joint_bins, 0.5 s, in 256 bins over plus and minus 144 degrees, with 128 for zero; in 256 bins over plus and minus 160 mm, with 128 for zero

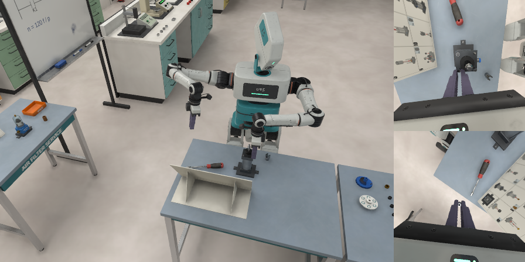R joints 141 72 -124 118 -77 99 -71, 375 -373 260, 6 -12 -99, 92 40 0, 9. L joints 91 12 -86 86 -90 94 -15, 456 2 164, 0 0 -100, -100 -1 0, 10. Torso joints 369. Base. Camera 1636 -54 1348, -74 -17 -65, -20 98 -3

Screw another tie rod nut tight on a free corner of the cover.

128 128 128 128 128 128 128 1 128 127 128 126 128 128 78 0 128 128 128 128
